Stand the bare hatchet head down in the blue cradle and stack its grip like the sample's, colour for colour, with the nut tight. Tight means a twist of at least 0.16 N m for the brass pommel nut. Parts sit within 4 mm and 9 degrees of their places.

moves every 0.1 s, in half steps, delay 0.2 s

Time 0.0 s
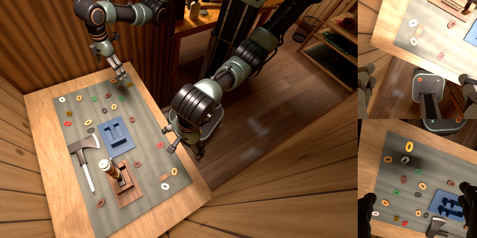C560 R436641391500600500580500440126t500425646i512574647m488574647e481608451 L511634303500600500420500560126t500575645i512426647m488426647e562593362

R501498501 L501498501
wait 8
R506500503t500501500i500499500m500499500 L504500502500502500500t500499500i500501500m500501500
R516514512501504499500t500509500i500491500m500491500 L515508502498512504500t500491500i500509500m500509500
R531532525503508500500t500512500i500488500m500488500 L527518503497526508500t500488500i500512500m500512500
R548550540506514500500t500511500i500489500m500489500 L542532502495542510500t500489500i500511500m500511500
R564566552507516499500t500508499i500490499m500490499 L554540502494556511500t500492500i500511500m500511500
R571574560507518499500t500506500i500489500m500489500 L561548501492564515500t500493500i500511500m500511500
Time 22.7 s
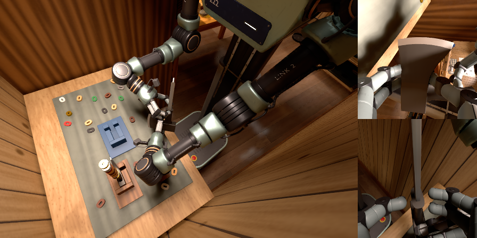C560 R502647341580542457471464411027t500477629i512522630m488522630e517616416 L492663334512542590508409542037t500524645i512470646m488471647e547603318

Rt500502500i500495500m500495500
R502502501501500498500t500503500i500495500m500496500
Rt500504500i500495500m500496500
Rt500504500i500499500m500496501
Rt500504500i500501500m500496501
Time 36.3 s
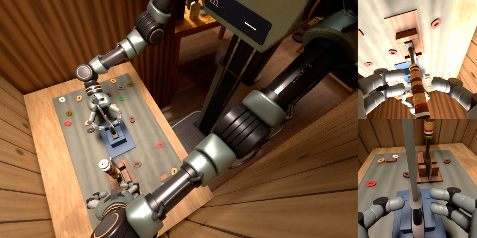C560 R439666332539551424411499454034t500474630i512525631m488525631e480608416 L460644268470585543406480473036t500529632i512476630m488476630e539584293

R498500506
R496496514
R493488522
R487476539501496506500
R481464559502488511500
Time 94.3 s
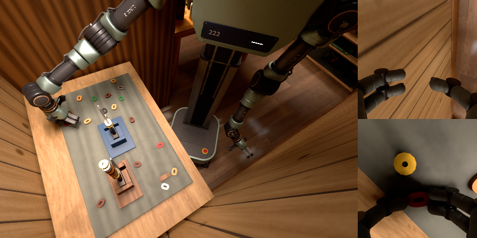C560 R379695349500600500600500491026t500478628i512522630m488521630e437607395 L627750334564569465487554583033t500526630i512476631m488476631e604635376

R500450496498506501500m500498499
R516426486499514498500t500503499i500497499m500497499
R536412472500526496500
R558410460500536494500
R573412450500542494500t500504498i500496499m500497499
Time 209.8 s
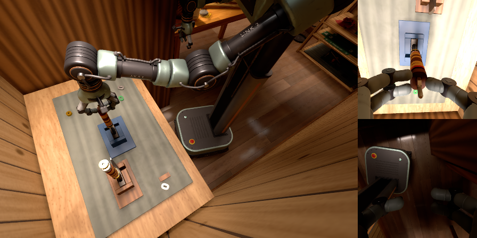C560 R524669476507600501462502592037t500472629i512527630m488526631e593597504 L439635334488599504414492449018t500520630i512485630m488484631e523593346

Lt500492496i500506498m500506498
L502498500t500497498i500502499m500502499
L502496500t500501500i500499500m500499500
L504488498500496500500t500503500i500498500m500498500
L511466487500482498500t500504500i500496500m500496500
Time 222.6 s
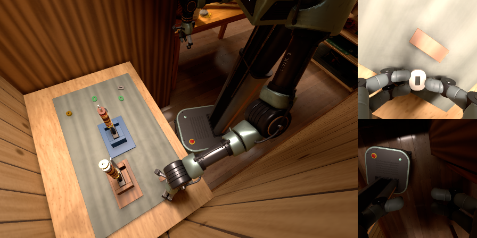C560 R524669476507600501462502592037t500472629i512527630m488526631e593597504 L507693278500600499548500588019t500519629i512483630m488483630e571604314

L445410542500516500500t500494497i500504498
L428410555500520500500
L417416563500522498500
L412416571500522498500
L412418573500520500500
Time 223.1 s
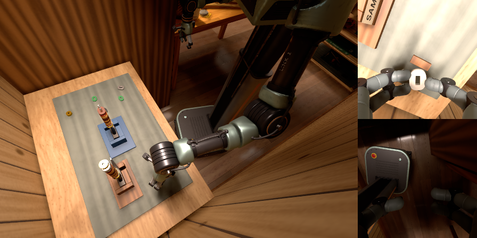C560 R524669476507600501462502592037t500472629i512527630m488526631e593597504 L494672287500600499558501581018t500519630i512483630m488484631e570604313

L416420573500516504500
L414420573501516508500
L412422569501516512500
L411424565500518514500
L409422563501518512500
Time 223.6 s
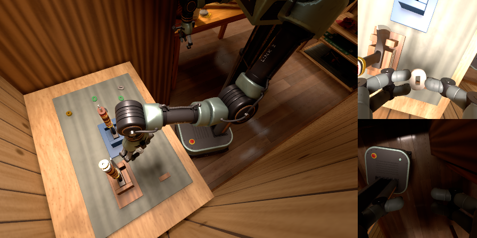C560 R524669476507600501462502592037t500472629i512527630m488526631e593597504 L471651305497600499571503571018t500519630i512483630m488484631e551605325

L413422557501518506500
L420418554500518496500
L432420551501518490500
L448430549502516486500
L467454541500514486500
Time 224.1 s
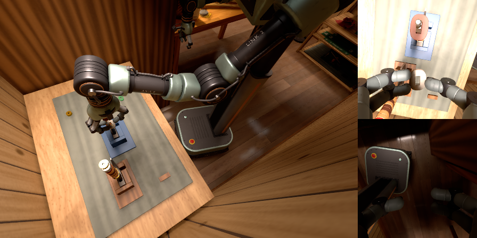C560 R524669476507600501462502592037t500472629i512527630m488526631e593597504 L448631321493600501581506558018t500519630i512483630m488484631e530597337

L476474534499510488500
L489492523499506492500
L497498512
hold
hold
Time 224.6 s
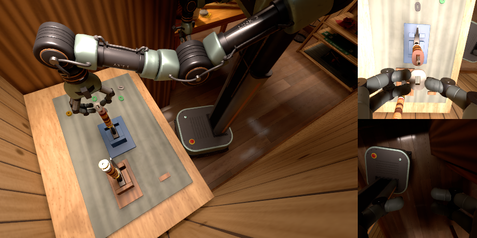C560 R524669476507600501462502592037t500472629i512527630m488526631e593597504 L441623330503600501586497550018t500519630i512483630m488484631e515584343

L502498498
hold
L500500504502500500500
L495506513504500500500
L492510517504500500500
L494510517
L497510512502500500500
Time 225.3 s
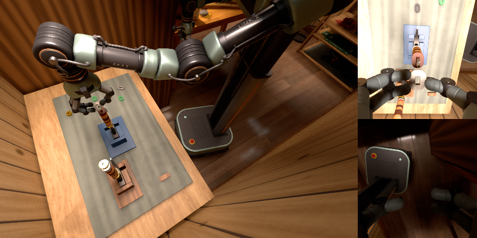C560 R524669476507600501462502592037t500472629i512527630m488526631e593597504 L440624331503600502586496550018t500519630i512483630m488484631e515584344

L499510506
L502512500
L502514500
L502520500
L502528500
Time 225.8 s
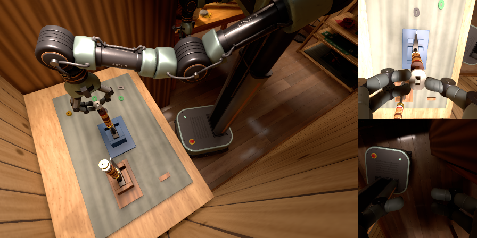C560 R524669476507600501462502592037t500472629i512527630m488526631e593597504 L439627333503600504586496550018t500519630i512483630m488484631e514583345

L502530500
L502522498
L504520498
L500510498
hold
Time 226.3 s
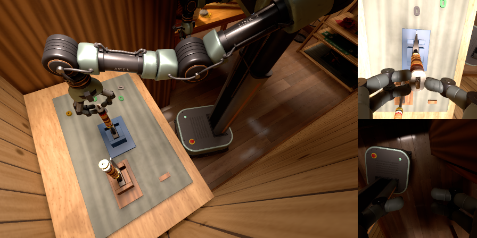C560 R524669476507600501462502592037t500472629i512527630m488526631e593597504 L439633334503600504586496550017t500519629i512484629m488484630e515584345

hold
hold
hold
hold
L502498498
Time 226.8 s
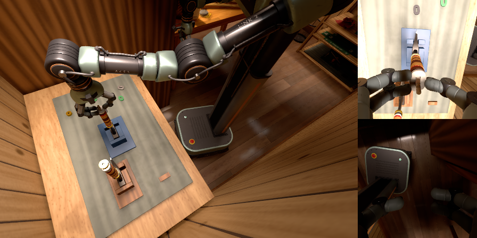C560 R524669476507600501462502592037t500472629i512527630m488526631e593597504 L439635333503600504586495550017t500519630i512484629m488484630e515584345

Li500503500m500503499
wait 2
R493506491492510499500t500498500i500502500m500502500 L502496498t500497498i500501499m500502499
R482516484484522500500 Lt500500499i500500499m500501500
R469528474474534499500 L502494498t500502500i500498500m500498500
R461534470468542499500 L504488496t500503500i500497500m500497500
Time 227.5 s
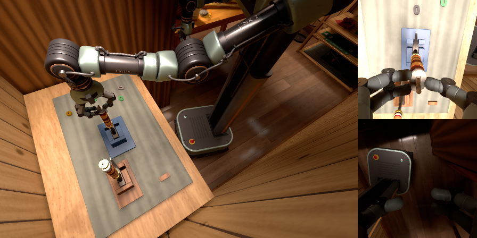C560 R523670475507600497466505594038t500472629i512527630m488527631e592597505 L439634333503600504586496550018t500519630i512484630m488484630e515585345

R459534469466544498500 L516474482502502502500t500504500i500496500m500495500
R463532470468544499500 L532468463503506506500t500506500i500493500m500493500
R471526475472536499500 L558490446503514510500t500504500
R478520480478528500500 L585526439503522512500
R489510489488516501500 L601552455499528508500
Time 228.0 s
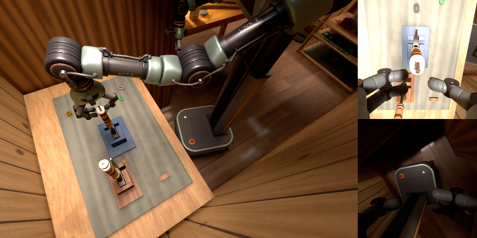C560 R513679467503595469501531595041t500471630i512528630m488528631e583599511 L443630328500600505588498548029t500524630i512479630m488479630e518587343

L609564478496534504500
L608570506494534497500m500499500
L608574524495534491500
L602572539493532487500
L606574548494530481500
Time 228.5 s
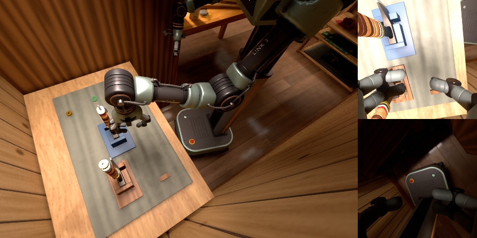C560 R510681465499592461511539592041t500471630i512528630m488528631e582599512 L469645322497600503597502522033t500526630i512476630m488476630e543605336

L605570554496528477500
L607570556499526476500
L605566554501524474500
L609568554503524470500
L607566552505522468500
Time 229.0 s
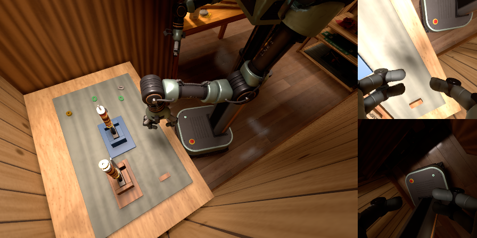C560 R510681465499592461510539592041t500471630i512528630m488528631e582599511 L496664335515599498599485496033t500526630i512476630m488475630e563614350

L606568548506522466500
L606574542508522465500
L603580537512522463500
L595584530514520463500
L586588525512518465500
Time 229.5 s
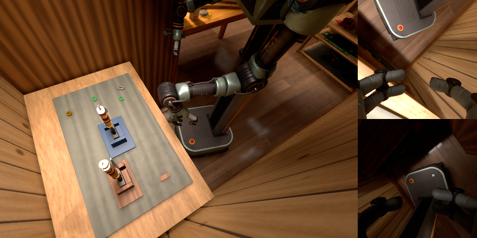C560 R510681465499592461510539592041t500471630i512528630m488528631e581599511 L524682347543590498587458476033t500526630i512476630m488475630e576615363

L574588520511516469500
L565582517509514473500
L553568512506510479500
L543556511506508485500
L532542505503506488500
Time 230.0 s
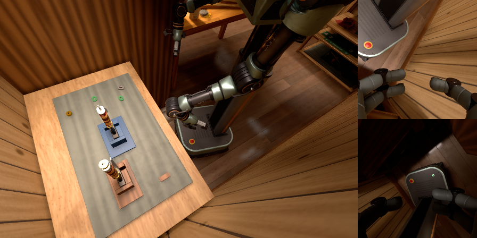C560 R510681465499592461510539592041t500471630i512528630m488528631e582599511 L545704353567575498567439459033t500526630i512476630m488475630e572615363

L526530505503504492500
L514514502500502496500
L506504501
hold
hold
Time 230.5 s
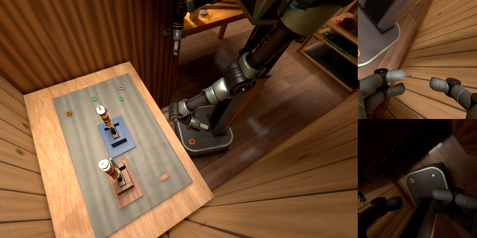C560 R510681465499592461510539592041t500471630i512528630m488528631e582599511 L551712354573569496560434455033t500526630i512476630m488475630e563614361

hold
hold
R502498498 L502500500
L502502500
hold
R502498498
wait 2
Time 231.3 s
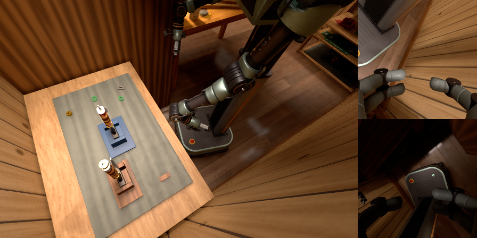C560 R510681465499592461510539592041t500471630i512528630m488528631e582599511 L551712354572569496560434455033t500526630i512476630m488475630e563614361

B501500505
B501500513
B502501522
B503501531
B504501540
B505501549
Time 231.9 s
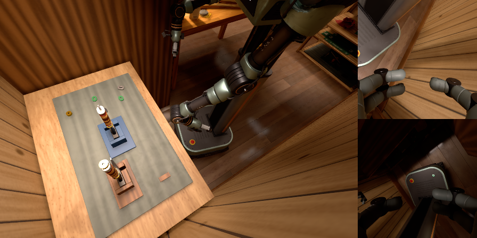C560 R508681461501592461506539592041t500471630i512528630m488528631e578599511 L553712353573569499562434458033t500526630i512476630m488475630e564614360

B506501557
B506501563
B506502568
B507502575
B508502579
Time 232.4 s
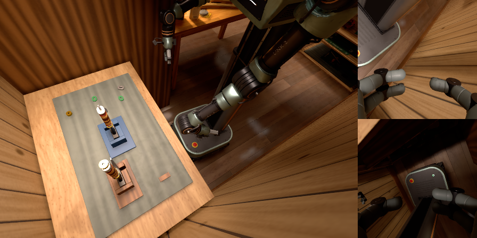C560 R498681445508592462488539592041t500471630i512528630m488528631e559599507 L564712347571569514569434470033t500526630i512476630m488475630e572614356

B508502582
B509503584
B509503585
B509502588
B508502584
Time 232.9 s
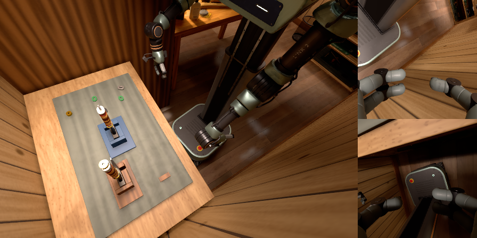C560 R490681417519592466462539584041t500471630i512528630m488528631e531599495 L581712342564569534575434492033t500526630i512476630m488475630e586614354

B508502583
L501498501 B507503581
B507502575
B507502570
B506501564
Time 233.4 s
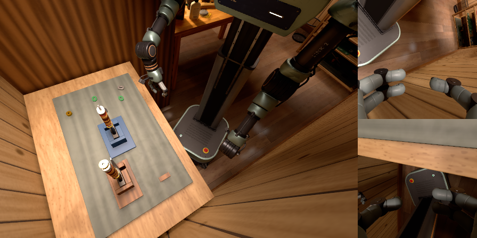C560 R490681387528592473439539569041t500471630i512528630m488528631e506599473 L600712343551569551574434514033t500526630i512476630m488475630e602614355

B505501557
B505501550
B505501543
B503501533
B502501524
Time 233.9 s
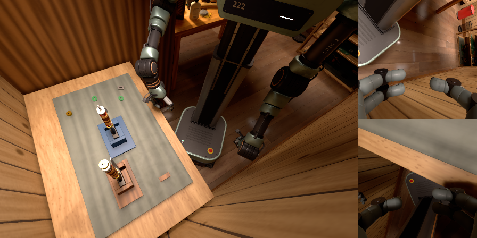C560 R496681366533592480426539555041t500471630i512528630m488528631e492599453 L612712346539569561569434530033t500526630i512476630m488475630e612614359

B501501515
hold
hold
hold
hold
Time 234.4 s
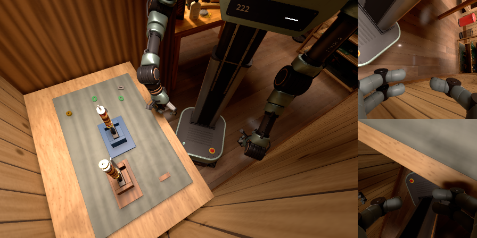C560 R499681360534592482422539550041t500471630i512528630m488528631e489599445 L616712348535569563567434534033t500526630i512476630m488475630e616614361

hold
R498498501
R477498506501502504500
R451500512505504507500
R420500519506506511500
R396500523508508510500
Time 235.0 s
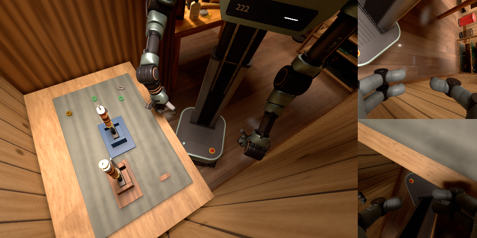C560 R497680361533593482422538551041t500471630i512528630m488528631e487598445 L616712348535569563567434534033t500526630i512476630m488475630e615614361

R378500528509510512500
R374502529509512514500
R370504535510512516500
R369506538508512516500
R370506535506512517500
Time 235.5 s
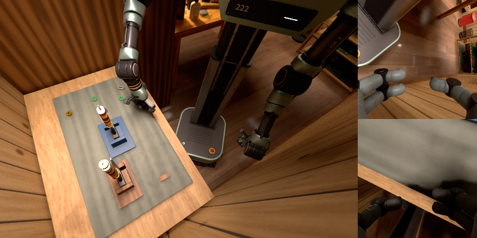C560 R470681367523596487424526559041t500471630i512528630m488528631e465586443 L616712348536569563567434534033t500526630i512476630m488475630e615614361

R369506531507514519500
R369500514509516520500
R381496495511516519500
R404500482512516515500
R429508475510516509500
